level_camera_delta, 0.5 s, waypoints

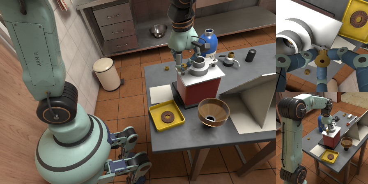R 98 376 444, 5 100 2, -100 5 -3, 19, tips 0 -17 146, 16 9 146, -15 8 146. Base. Camera 583, -15 73 66, 98 20 0

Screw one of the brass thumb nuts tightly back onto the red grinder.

R500500500503558501485t500516492i482488488m518490489
